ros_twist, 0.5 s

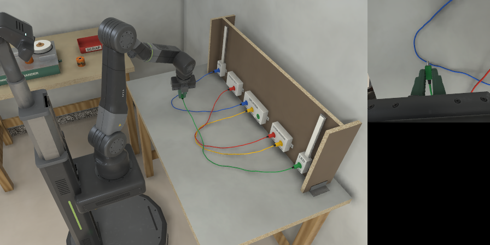R 468 193 928, 4 24 -97, 98 -18 -1, 12. Base. Camera 9 -954 1902, 28 68 -68, 93 -38 0

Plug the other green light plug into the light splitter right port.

twist: {linear: {x: 0.169, y: -0.199, z: 0.022}, angular: {x: -0.01, y: 0.00, z: -1.16}}
gripper: {position: 0.000}
cmd_vel: {linear: {x: 0.000, y: 0.000}, angular: {z: 0.000}}
